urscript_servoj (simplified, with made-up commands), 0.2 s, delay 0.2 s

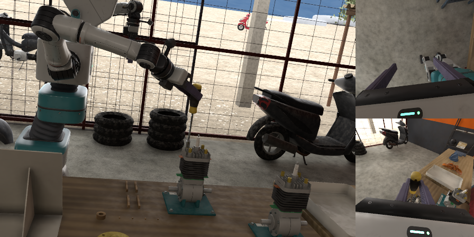R joints 14 123 -26 96 1 43 104, 507 -439 402, 72 49 -48, 57 -82 0, 32. L joints -8 127 40 111 -45 99 -139, 324 298 416, 0 0 -100, 0 -100 0, 128. Torso joints 394. Base. Camera 190 -1718 638, 20 95 -24, 98 -17 14
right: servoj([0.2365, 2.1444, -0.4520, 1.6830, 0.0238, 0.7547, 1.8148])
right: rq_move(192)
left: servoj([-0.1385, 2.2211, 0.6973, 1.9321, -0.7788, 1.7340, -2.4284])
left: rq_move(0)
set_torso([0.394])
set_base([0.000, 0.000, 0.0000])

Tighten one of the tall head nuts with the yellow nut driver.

right: servoj([0.2517, 2.4827, -0.4882, 2.1407, 0.2134, 0.0384, 2.1039])
right: rq_move(212)
left: servoj([-0.1387, 2.2194, 0.6965, 1.9323, -0.7800, 1.7339, -2.4294])
